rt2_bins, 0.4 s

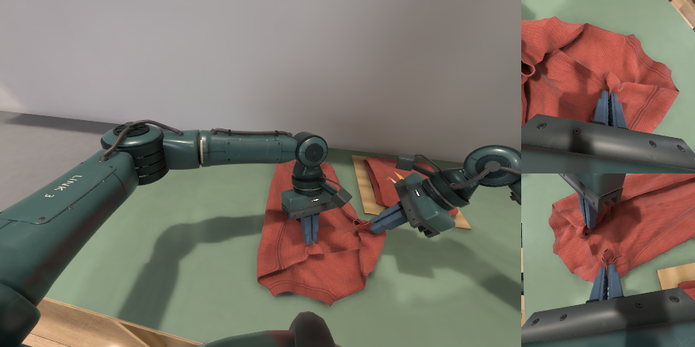R 439 -173 85, 1 52 -85, 100 -1 0, 4. L 415 -38 37, -30 -17 -94, -50 87 1, 4. Base. Head 11 39. Camera 113 17 457, 76 15 -63, 20 -98 0

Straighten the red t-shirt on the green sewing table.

0 128 128 128 128 128 128 243 129 119 129 128 128 128 255 128 128 128 128 128
